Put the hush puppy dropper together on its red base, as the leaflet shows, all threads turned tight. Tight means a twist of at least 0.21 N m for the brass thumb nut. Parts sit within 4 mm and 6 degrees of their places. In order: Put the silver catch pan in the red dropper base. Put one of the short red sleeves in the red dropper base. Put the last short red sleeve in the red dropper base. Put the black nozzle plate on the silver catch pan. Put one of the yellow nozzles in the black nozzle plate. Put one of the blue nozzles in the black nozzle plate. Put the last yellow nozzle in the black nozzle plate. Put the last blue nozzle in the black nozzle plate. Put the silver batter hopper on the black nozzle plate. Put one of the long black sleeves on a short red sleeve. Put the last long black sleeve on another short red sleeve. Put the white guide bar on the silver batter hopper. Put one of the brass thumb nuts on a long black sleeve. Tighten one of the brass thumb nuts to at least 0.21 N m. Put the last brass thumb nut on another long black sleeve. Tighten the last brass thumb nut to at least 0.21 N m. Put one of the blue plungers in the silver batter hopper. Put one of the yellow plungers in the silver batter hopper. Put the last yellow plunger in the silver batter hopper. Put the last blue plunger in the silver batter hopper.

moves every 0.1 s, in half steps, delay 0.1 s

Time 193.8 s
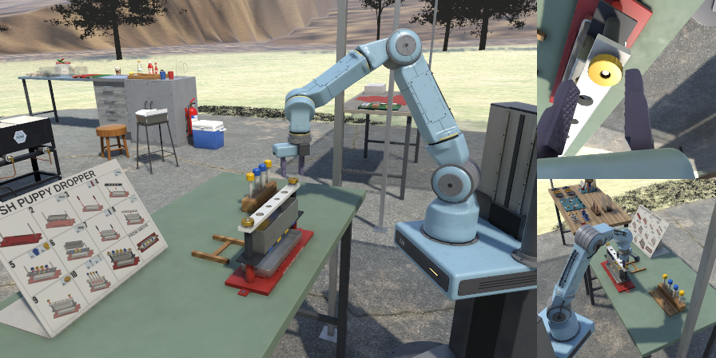C519 R522603541499600501595500532043e594516556

hold
hold
R500508500
R502516501
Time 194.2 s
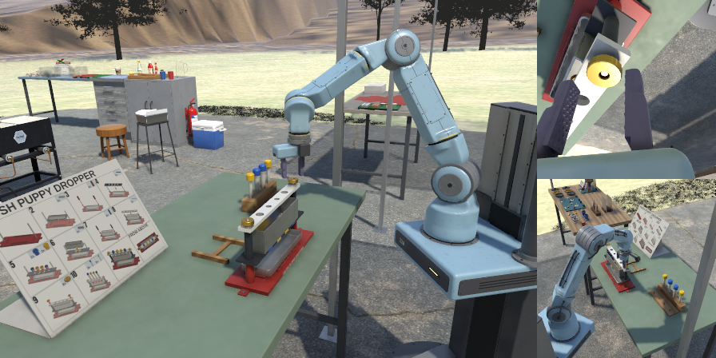C519 R522603541500600500593500536043e594516556

R502518501
R500516500
R500510500
hold
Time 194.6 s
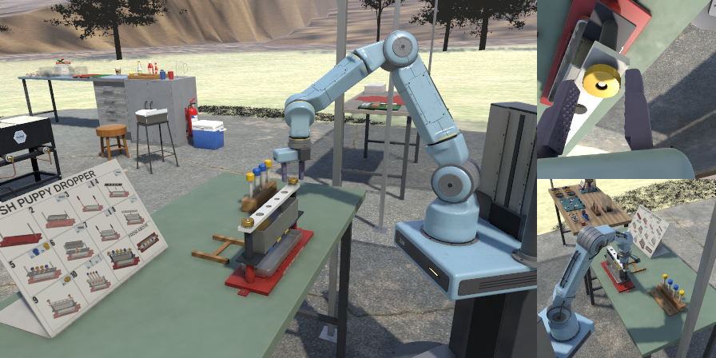C519 R523607541500600500593500536043e592517557

hold
hold
R494502498500500500477
R488504495500506500500
R491504492500530500500
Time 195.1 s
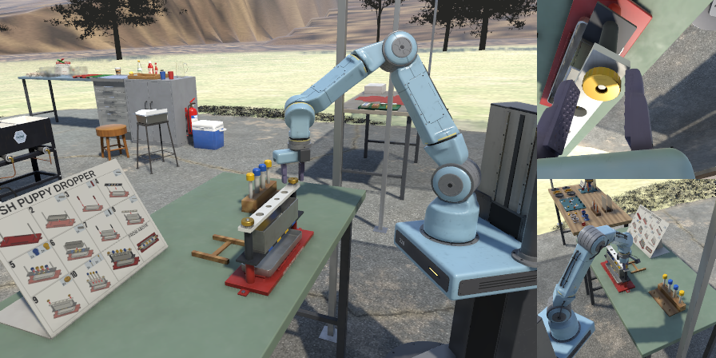C519 R522607541500600500594500535037e591517557

R498502493500558500500
R499500489500582500500e499496483
R498502487500598500500
R495502488500602500500
